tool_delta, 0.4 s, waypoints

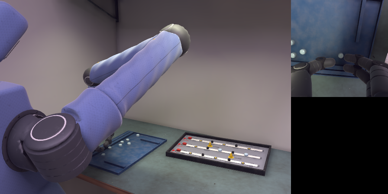R -226 595 1289, 1 100 -1, -53 0 -85, 22, tips 0 -23 158, 15 21 160, -15 21 160. Base. Camera 635, -1 26 97, 100 3 0

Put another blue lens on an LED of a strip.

R497504531500499500501t500500500i500501500m500500500 B500500500
